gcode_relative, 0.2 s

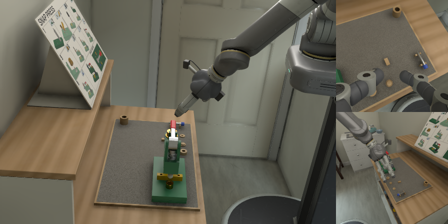R 501 213 916, 51 -22 -83, -31 -95 6, 25, tips 0 -26 176, 30 125 157, 0 23 178, -30 119 162. Camera 389 1464 1546, 11 -88 -46, -98 -17 7

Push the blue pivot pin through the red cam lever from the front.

G91 G1 X-0.3 Y-25.6 Z-14.0 A0.6 B1.4 C5.5 S25.0
